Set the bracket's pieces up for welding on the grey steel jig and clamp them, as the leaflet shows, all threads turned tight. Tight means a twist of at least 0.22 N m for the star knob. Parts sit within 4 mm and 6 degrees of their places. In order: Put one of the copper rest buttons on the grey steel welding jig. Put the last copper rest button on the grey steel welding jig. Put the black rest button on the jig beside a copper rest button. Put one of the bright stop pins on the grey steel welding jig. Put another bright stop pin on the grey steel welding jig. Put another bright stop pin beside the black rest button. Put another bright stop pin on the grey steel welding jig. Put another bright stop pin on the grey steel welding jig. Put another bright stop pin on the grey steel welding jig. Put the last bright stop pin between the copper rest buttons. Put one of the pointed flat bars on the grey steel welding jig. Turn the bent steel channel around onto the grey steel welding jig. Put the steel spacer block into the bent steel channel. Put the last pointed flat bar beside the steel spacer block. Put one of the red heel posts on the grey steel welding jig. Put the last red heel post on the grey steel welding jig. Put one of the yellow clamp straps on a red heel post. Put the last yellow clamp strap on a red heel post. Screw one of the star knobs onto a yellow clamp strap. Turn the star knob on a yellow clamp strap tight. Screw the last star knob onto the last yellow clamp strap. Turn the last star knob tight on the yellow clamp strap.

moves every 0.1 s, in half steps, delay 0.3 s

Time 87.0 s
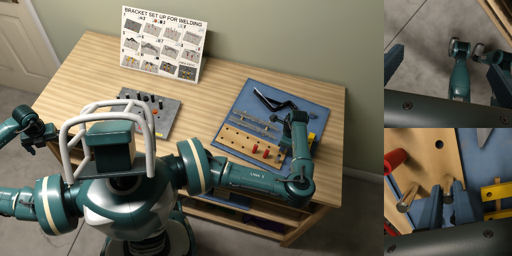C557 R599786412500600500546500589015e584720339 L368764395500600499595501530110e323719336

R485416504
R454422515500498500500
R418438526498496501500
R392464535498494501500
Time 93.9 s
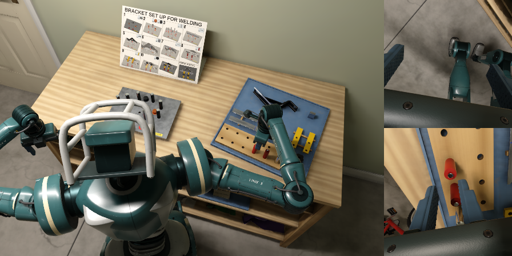C557 R576775407500600499544501590028e582723333 L368764395500600499595501530110e323719336

R517548495
R506538498
R500520500
R499506502
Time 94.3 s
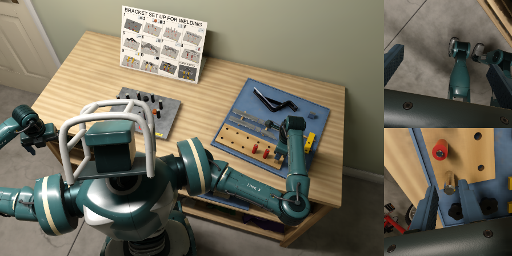C557 R592780400499600499546501589028e579724326 L368764395500600499595501530110e323719336

hold
R500500500
R500500500500500500472
hold
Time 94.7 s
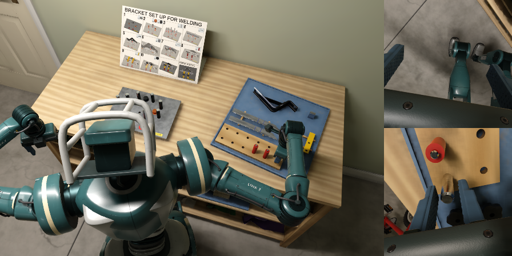C557 R593786400499600499546501589028e579725327 L368764395500600499595501530110e323718336

hold
hold
hold
hold
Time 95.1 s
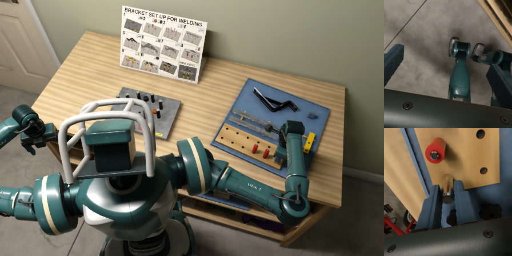C557 R593786400499600499546501589016e579725327 L368764395500600499595501530110e323718336

R500480500
R500458500
R496434501
R487418504e501484504
R459422516e507490517
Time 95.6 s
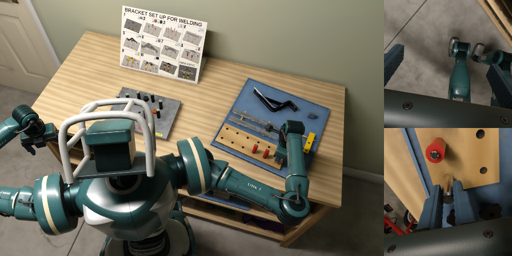C557 R593784400499600499546501589015e579725327 L368764395500600499595501530110e323718336

R427438529500498500500e512492528
R403464540500496500500e517494539
R388484547500496500500
R381494549500496500500
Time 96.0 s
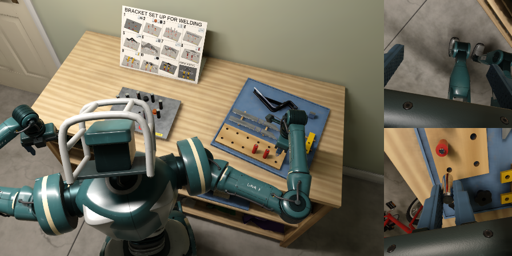C557 R589768401500600500546501589015e579721328 L368764395500600499595501530110e323718336

R380498547500496500500
R380498547501494502500e520502600
R381498549e514510621
R379496549501496502500
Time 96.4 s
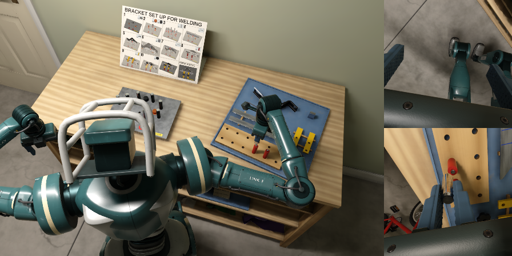C557 R566763411501600499543500590015e584719339 L368764395500600499595501530110e323718336

R381496549501496502500
R380498547501496502500
R381498549500494500500
R381496549
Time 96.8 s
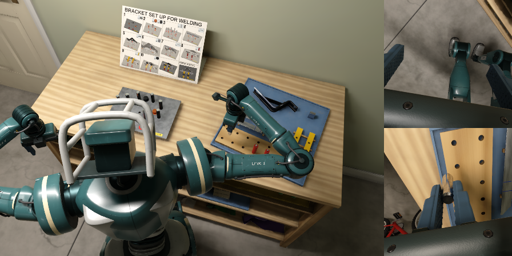C557 R540763421501600499540500592015e587721365 L368764395500600499595501530110e323718336

R380496547501496502500
R382496546501496502500e412510621
R382496546501496502500e404504607
R380496547501494502500e396494594
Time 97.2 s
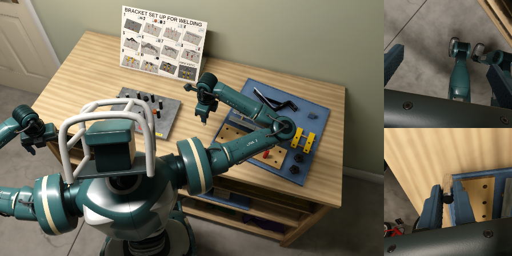C557 R514762432501600499537501593015e578725399 L368764395499600499595501530110e323718336

R380498547500494500500e396486580
R383496548502496499500e395468563 Le500496500
R383496548502496501500e394464551
R383496548502494501500
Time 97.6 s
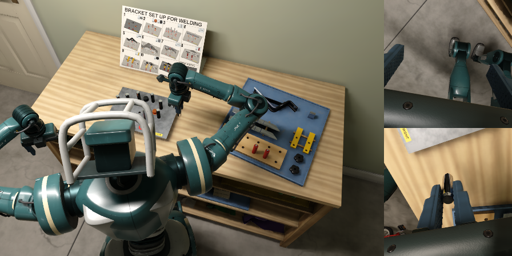C557 R488761442501600498534501594015e557727423 L368764395499600499595501530110e323719336

R385502548
R400526543501496502500
R419552536501496502500
R452570522
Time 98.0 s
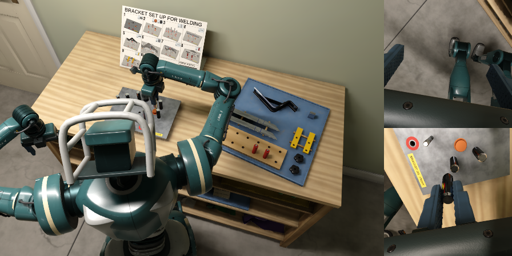C557 R462761453501600499530501595015e532721436 L368764395499600499595501530110e323719336

R482578509
R497564505
R501544502
R502522501
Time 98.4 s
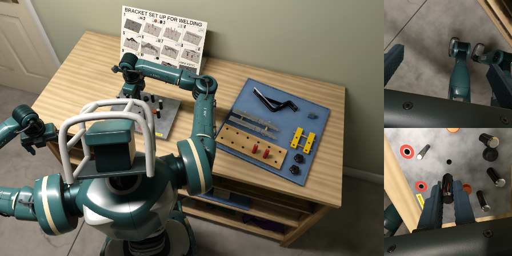C557 R444770460501600499528501596015e515724439 L368764395500600499595501530110e323719336

hold
hold
hold
R500502500
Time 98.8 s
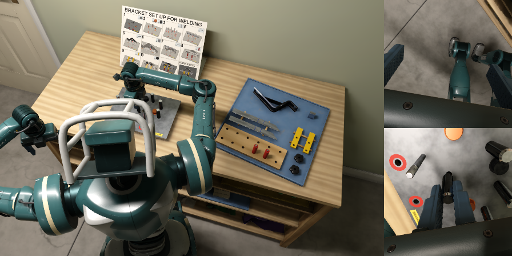C557 R444781460501600499528501596015e515729439 L368764395500600499595501530110e323719336

R500506500502498499500
R500510500
R500512500
R501514502
R500516500
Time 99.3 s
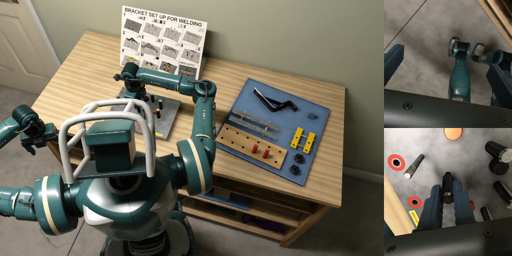C557 R444781460501600500528500596015e515730439 L368764395500600499595501530110e323719336

hold
R500502500
hold
hold
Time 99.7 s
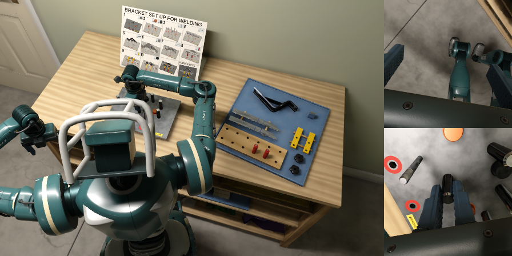C557 R444785460501600500527500596015e515731439 L368764395500600499595501530110e323719336

R500500500500500500510
hold
hold
hold
hold
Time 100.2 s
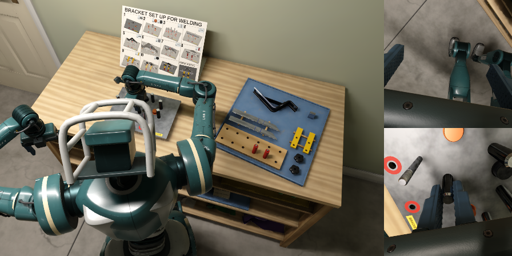C557 R444785460501600500527500596019e515731439 L368764395500600499595501530110e323719336

hold
R502482499
R506462498
R520446498
R545442496500502500514
R578458490500504500500
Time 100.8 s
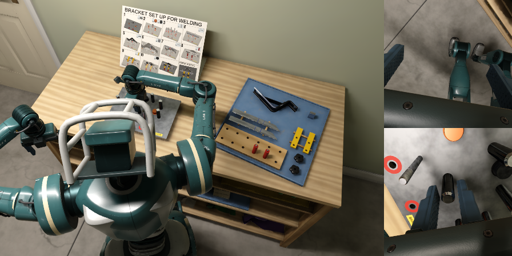C557 R444784460501600500527500596025e515731439 L368764395500600499595501530110e323719336

R606480486500504500500
R621496486499506498500
R623502486499506498500
R622506484498504501500
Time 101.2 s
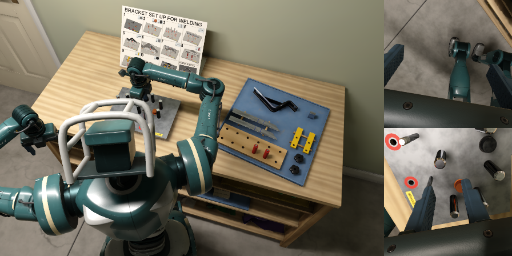C557 R454773459501600500529500596039e525726438 L368764395500600499595500530110e323719336

R622506484498504501500
R622506484499506498500e597494431
R623504486499506498500
R623504486498506501500
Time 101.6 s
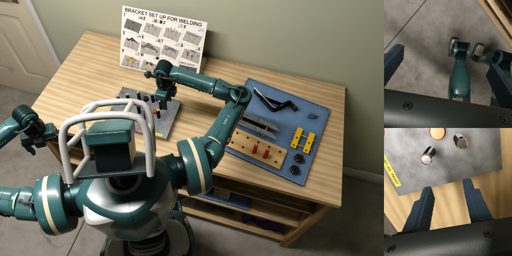C557 R480772456500600500532499595039e549727428 L368764395500600499595500530110e323719336

R622504484498506501500
R622504484499504498500
R622504484499504498500
R623504486500506500500
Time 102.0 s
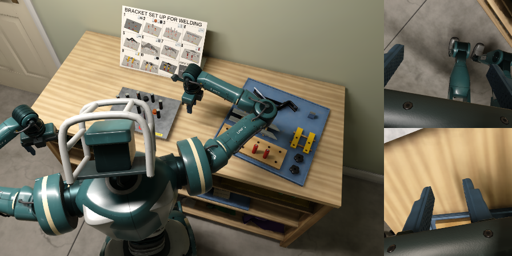C557 R507773452500600500536500593039e569726411 L368764395500600499595500530110e323718336

R623504486500506500500
R620504484499504498500
R622504484499506498500
R620506484
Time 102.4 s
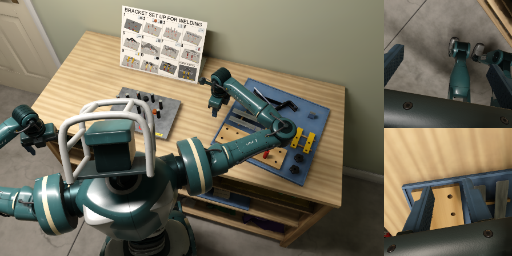C557 R534774448500600500540500592039e582725390 L368764395500600499595500530110e323718336

R613510486500504500500e510498449
R590522489500504500500e505504467
R568536491499504498500
R538540495
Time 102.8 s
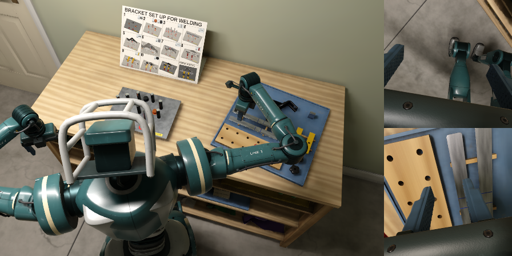C557 R561775445500600500543500590039e586722374 L368764395500600499595501530110e323718336

R514534498
R502518501
R500506500
hold
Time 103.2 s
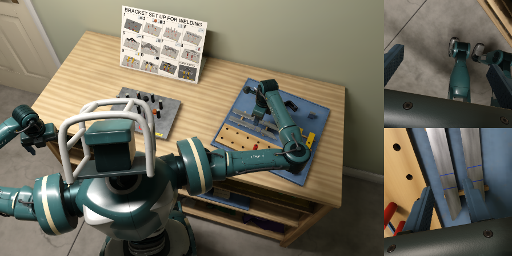C557 R576782442500600499545501589039e587723369 L368764395500600499595501530110e323718336

hold
R499516498
R499532496501502502500
R499536496
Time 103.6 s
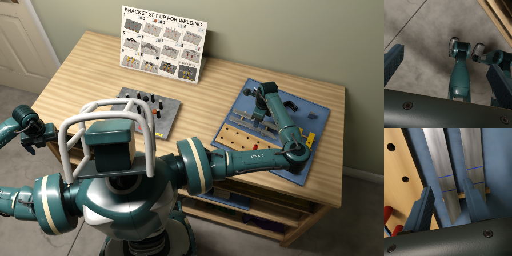C557 R576784442500600499545500589039e587722369 L368764395500600499595501530110e323718336

R497536497
R497534497
R500526500
R500514500
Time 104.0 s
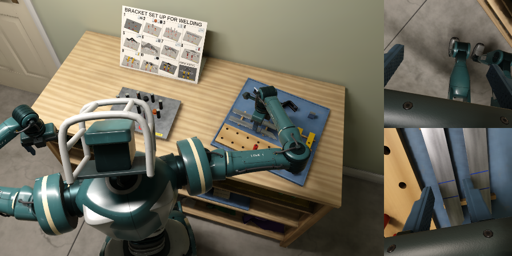C557 R576790442500600500546501589039e587722369 L368764395500600499595501530110e323718336

hold
hold
hold
R500500500500500500461
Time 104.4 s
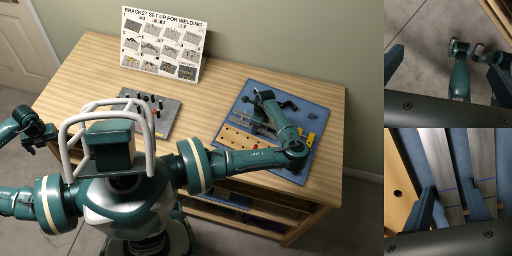C557 R575795442500600499546501589039e587722370 L368764395500600499595501530110e323718336

hold
hold
hold
hold
hold
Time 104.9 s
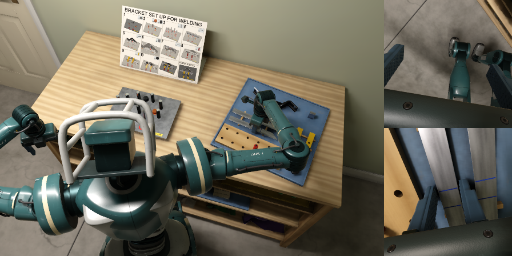C557 R575795441500600500546501589026e587722370 L368764395500600499595501530110e323718336

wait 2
R500480500
R500456500
R494430502
R480416504e501504496
R445428510501498502500e499510513
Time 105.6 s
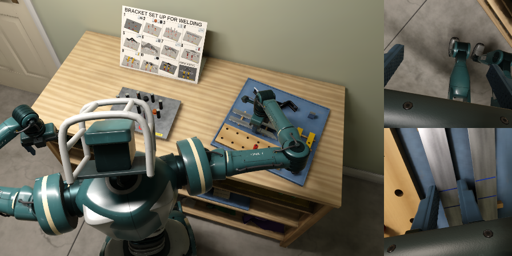C557 R576794442500600500546501589025e587722369 L368764395500600499595501530110e323718336

R407448516501496502500
R383472521500494500500
R371490522498494501500
R369496523498494501500
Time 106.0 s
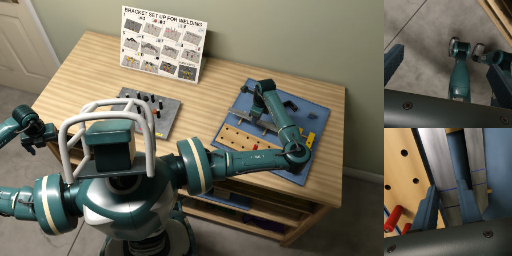C557 R570778443499600500546500589025e587723369 L368764395500600499595501530110e323718336

R371496522500494500500
R369494523501494502500
R369494523501494502500
R371496522500494500500e441504598
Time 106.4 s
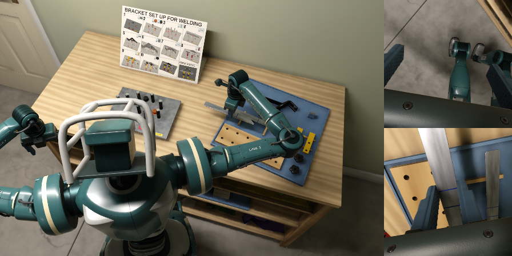C557 R543774448500600499542501591025e584724385 L368764395500600499595501530110e323718336

R371496522500494500500e430500597
R369494523501494502500e420500592
R371494522501494502500
R371494522501494502500
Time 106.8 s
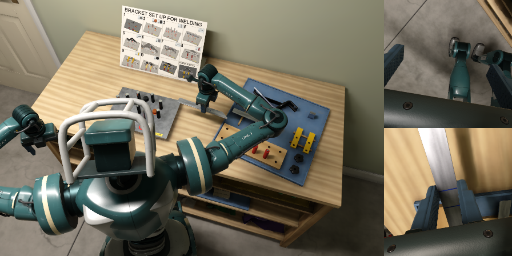C557 R515773453500600499538501593025e573726406 L368764395499600499595501530110e323718336

R371494522500494500500
R373494522502494499500
R375496521502492501500
R393502518501494502500
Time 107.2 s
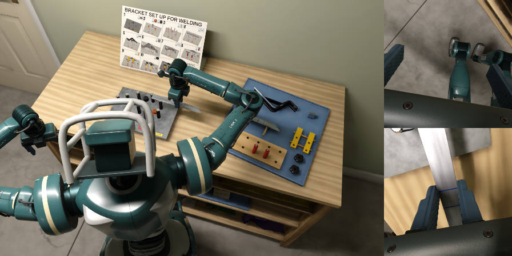C557 R486772458500600499534501594025e553726426 L368764395500600499595501530110e323718336

R413510515501496502500
R445520510
R473526506
R491518505
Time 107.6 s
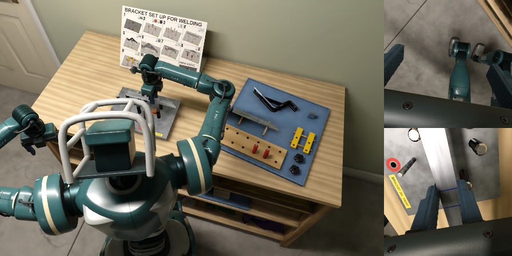C557 R460772462500600499529501596025e529726437 L368764395500600499595501530110e323718336

R499506502500498500500
hold
hold
R502506499
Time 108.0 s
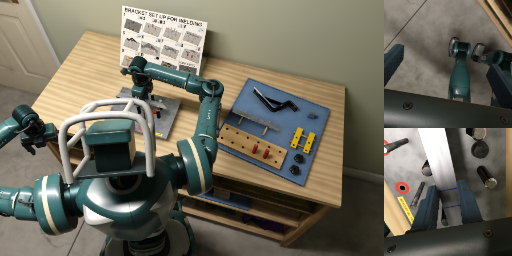C557 R451776464500600499528501596025e522728438 L368764395500600499595501530110e323718336

R502514499501500502500
R502520499
R502522499
R500526500
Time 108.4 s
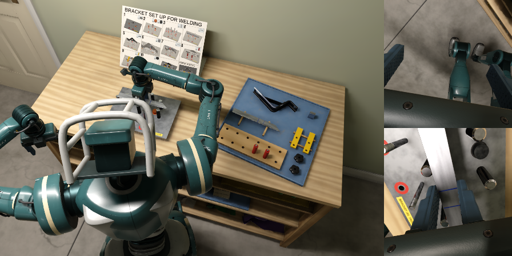C557 R452777464500600499528501596025e522728438 L368764395500600499595501530110e323718336

R500530500
R500534500
R500532500
R500526500
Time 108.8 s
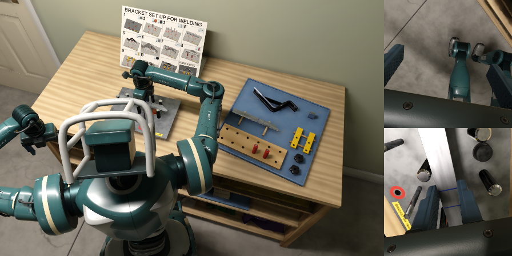C557 R452782464499600499528501596025e522731438 L368764395500600499595501530110e323718336

R500518500
hold
hold
R500500500
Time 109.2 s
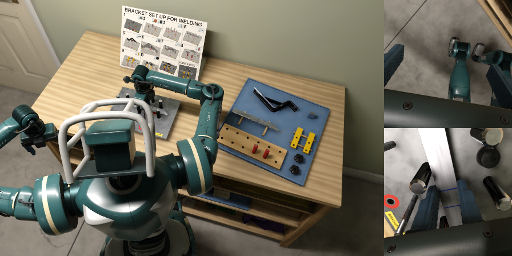C557 R452789464499600499528501596025e522734438 L368764395500600499595501530110e323718336

hold
R500500500500500500510
R500500500500500500508
hold
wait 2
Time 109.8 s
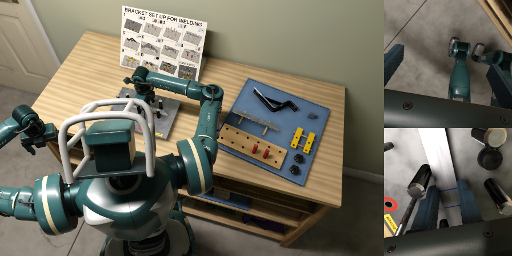C557 R452790464499600499528501596025e522734438 L368764395500600499595501530110e323718336

hold
R500480500
R502458499500502500500
R509434502500506500500e509460502
R523424502499514498487e518460499
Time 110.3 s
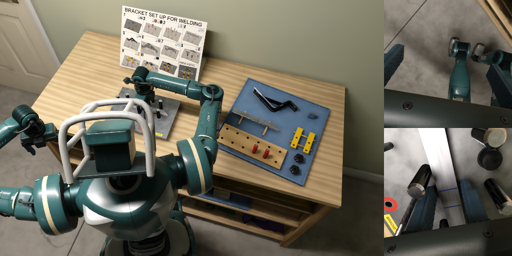C557 R452790464499600499528501596033e522734438 L368764395500600499595501530110e323718336

R554436505499534498500e543472492
R582460510499552498500e565480486
R595480512499560498500e573488479
R597496512499562496500e571498473
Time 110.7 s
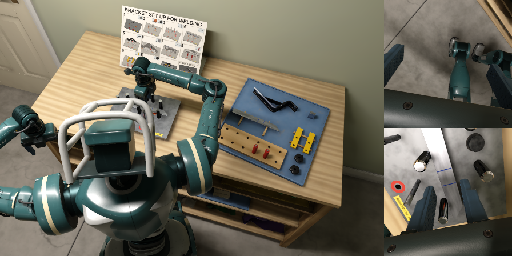C557 R456775464500600500536500593028e524728438 L368764395500600499595501530110e323718336

R596502510499562496500
R599504511499562496500
R599504511499562496500
R599504511499562496500
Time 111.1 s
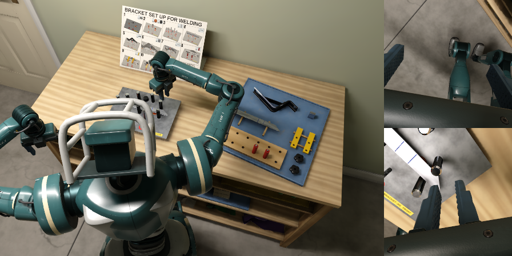C557 R476772467502600499573499568020e540725433 L368764395500600499595501530110e323718336

R598502509501562496500
R596502510501562496500
R597504512501562496500
R599504511503562495500
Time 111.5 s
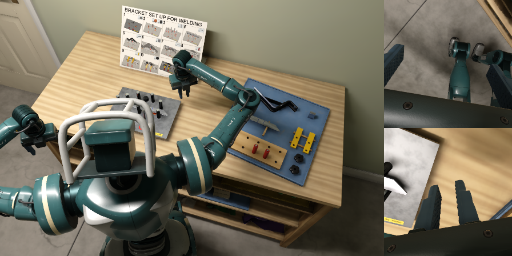C557 R498773469503600498596497526020e554726425 L368764395500600499595501530110e323718336

R599502511503562495500
R599502511503562495500
R597502512503560495500
R596502510503560495500
